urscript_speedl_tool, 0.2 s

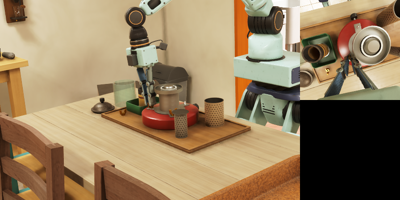R -31 466 1557, 11 99 -5, 59 -10 -80, 11. Base. Camera 547, -2 29 96, 100 7 0

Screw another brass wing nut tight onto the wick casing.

speedl(in_tool([-0.005, -0.001, -0.054, 0.00, -0.03, -0.17]), a=5)
rq_move(235)
set_base([0.000, 0.000, 0.00])
